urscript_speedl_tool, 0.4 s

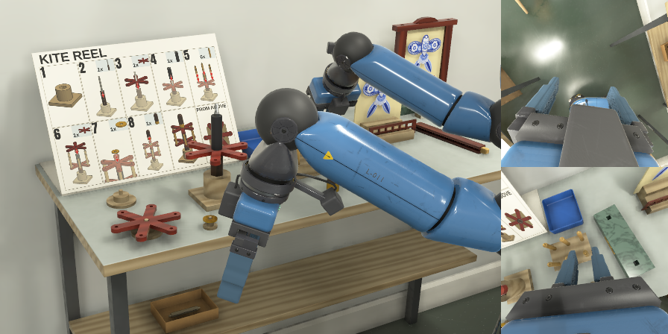R 156 544 1521, -19 81 56, 95 0 32, 28. L -10 521 863, -26 97 5, 17 0 99, 94. Base. Camera 675, 0 40 92, 100 -1 0

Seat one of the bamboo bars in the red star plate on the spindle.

speedl(in_tool([-0.036, 0.001, 0.102, 0.00, 0.00, 0.00]), a=5) # right
rq_move(179) # right
speedl(in_tool([0.000, 0.000, 0.000, 0.00, 0.00, 0.00]), a=5) # left
rq_move(0) # left
set_base([0.000, 0.000, 0.000])
